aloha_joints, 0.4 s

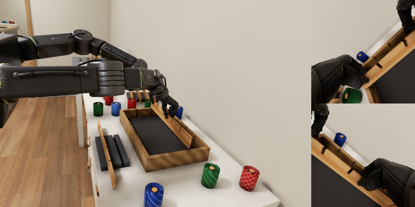R joints 92 -1 -109 49 71 -55 64, 686 39 105, 0 3 -100, 100 -1 0, 0, tips 12 33 104, 20 45 106, 5 45 105, -9 36 47, -18 35 42. L joints 101 32 -120 72 75 -44 53, 686 208 108, 0 3 -100, -100 -1 0, 0, tips 13 -31 104, 21 -43 106, 5 -43 104, -8 -34 51, -18 -33 46. Torso joints 719. Base. Camera 301 -706 488, 37 86 -36, 93 -36 9
[1.761, 0.554, -2.093, 1.261, 1.309, -0.774, 0.929, 0.00, 0.013, -0.031, 0.104, 0.021, -0.043, 0.106, 0.005, -0.043, 0.104, -0.008, -0.034, 0.051, -0.018, -0.033, 0.046, 1.608, -0.026, -1.901, 0.862, 1.246, -0.957, 1.115, 0.00, 0.012, 0.033, 0.104, 0.020, 0.045, 0.106, 0.005, 0.045, 0.105, -0.009, 0.036, 0.047, -0.018, 0.035, 0.042, 0.719, 0.000, 0.000, 0.000]

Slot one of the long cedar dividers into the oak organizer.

[1.754, 0.550, -2.094, 1.256, 1.305, -0.772, 0.930, 0.00, 0.019, -0.071, 0.078, 0.012, -0.019, 0.092, 0.003, -0.027, 0.093, -0.008, -0.035, 0.048, -0.018, -0.035, 0.042, 1.595, -0.028, -1.899, 0.850, 1.246, -0.948, 1.111, 0.00, 0.019, 0.073, 0.077, 0.014, 0.022, 0.093, 0.003, 0.027, 0.092, -0.009, 0.036, 0.047, -0.018, 0.035, 0.042, 0.720, 0.000, 0.000, 0.000]
